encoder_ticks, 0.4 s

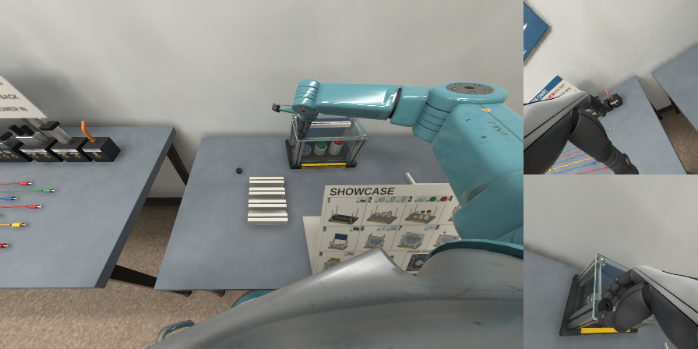R joints 88 49 -95 91 48 -82 97, 576 -351 962, 0 0 -100, 67 -74 0, 20, tips 14 30 124, 24 65 125, 6 64 125. L joints 67 70 -18 118 77 -105 34, 423 377 1213, 0 0 -100, -100 0 0, 96, tips 15 12 123, 21 -106 124, 4 -106 125. Torso joints 342. Base. Head -20 52. Camera 127 -26 1391, 58 -21 -79, -34 -94 0
3052,2600,970,3079,2588,1112,3151,20,14,30,124,24,65,125,6,64,125,2810,2845,1841,3395,2927,855,2436,96,15,12,123,21,-106,124,4,-106,125,342,0,0,2048,1822,2639

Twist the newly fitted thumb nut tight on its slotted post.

3053,2540,972,3011,2617,1015,3278,4,19,51,117,22,55,122,6,54,121,2810,2845,1842,3396,2928,855,2436,96,15,12,123,21,-106,124,4,-106,125,342,0,0,2048,1822,2639
